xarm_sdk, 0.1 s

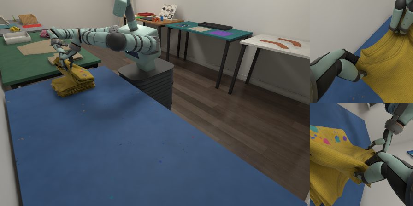R 595 -117 169, 37 18 -91, -12 98 15, 0, tips 18 37 103, 15 51 106, 3 47 105. L 581 23 172, 4 0 -100, -100 -7 -4, 0, tips 10 -37 103, 20 -46 104, 2 -49 105. Base. Camera 792 1080 582, -52 -63 -57, -77 64 0
right.set_servo_cartesian([595.5, -117.0, 169.3, 170.8, 22.7, -176.6])
right.set_gripper_position(0)
right.move_thumb(18.3, 37.0, 102.9)
right.move_index(14.9, 51.5, 105.6)
right.move_middle(2.7, 46.5, 104.6)
left.set_servo_cartesian([581.5, 22.9, 172.4, -177.7, -0.2, -86.1])
left.set_gripper_position(0)
left.move_thumb(10.2, -36.5, 102.6)
left.move_index(19.9, -45.8, 104.4)
left.move_middle(2.2, -48.9, 105.3)
base.move(0.0, 0.0, 0.0)

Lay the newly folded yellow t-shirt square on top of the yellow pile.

right.set_servo_cartesian([605.6, -116.3, 157.4, 171.2, 21.6, -176.5])
right.move_thumb(17.3, 61.0, 88.9)
right.move_index(16.8, 30.3, 96.3)
right.move_middle(4.2, 38.2, 99.7)
left.set_servo_cartesian([591.8, 23.5, 160.8, -178.1, -0.5, -86.1])
left.move_thumb(16.6, -61.0, 89.5)
left.move_index(16.1, -29.4, 95.8)
left.move_middle(4.4, -39.0, 100.5)
base.move(0.0, 0.1, 0.0)
